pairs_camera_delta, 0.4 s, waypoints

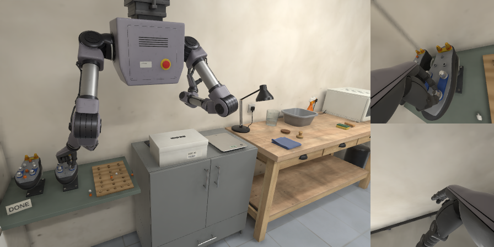R 99 -338 1372, 66 -74 10, -72 -59 37, 96, tips 15 -12 123, 26 105 124, 5 106 125, -16 106 122, -40 102 103. L -617 225 1143, -3 94 33, 94 15 -32, 3, tips 14 -33 124, 21 -58 126, 5 -44 64, -12 -42 56, -27 -39 52. Base. Camera 813, 3 -94 -34

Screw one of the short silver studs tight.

R: position x=+0 y=+0 z=+0 rotation rx=-0.5 ry=+0.2 rz=+0.7 | L: position x=-1 y=-1 z=+1 rotation rx=-0.8 ry=+38.1 rz=+13.3 grip=-3 thumb thumb_x=+3 thumb_y=-15 thumb_z=-5 index index_x=-1 index_y=+13 index_z=-6 middle middle_x=+0 middle_y=-1 middle_z=-1 ring ring_x=+0 ring_y=-1 ring_z=+0 little little_x=+0 little_y=-1 little_z=-1 | base forward=+0 left=+0 turn_left=+0.0
